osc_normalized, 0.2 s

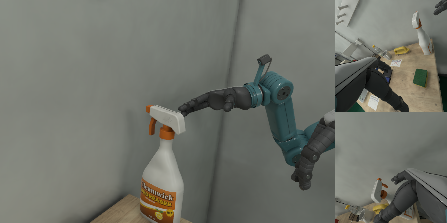R 617 -266 263, 74 65 -16, 60 -75 -29, 96, tips 15 -12 123, 21 106 124, 4 107 125. L 522 18 252, 0 0 -100, -100 0 0, 96, tips 15 12 123, 21 -106 124, 4 -106 125. Camera 866 307 437, -26 -92 -29, -97 25 9

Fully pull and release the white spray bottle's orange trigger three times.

done
